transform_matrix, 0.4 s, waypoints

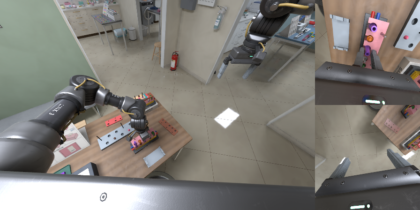R 561 -337 1315, 0 0 -100, 0 100 0, 110. L 395 112 930, 0 0 -100, 80 60 0, 21. Base. Camera 126 3 1621, 62 3 -78, 4 -100 0
right matrix: -1.000 0.000 0.000 0.561 0.000 1.000 0.000 -0.337 0.000 0.000 -1.000 1.315; gripper: 0.110
left matrix: -0.605 0.796 -0.001 0.395 0.796 0.605 0.001 0.112 0.001 -0.001 -1.000 0.930; gripper: 0.021
base: 0.000 0.000 0.000

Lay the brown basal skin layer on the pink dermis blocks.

right matrix: -1.000 0.000 0.000 0.560 0.000 1.000 0.000 -0.337 0.000 0.000 -1.000 1.315
left matrix: -0.605 0.796 -0.001 0.395 0.796 0.605 0.001 0.112 0.001 -0.001 -1.000 0.973
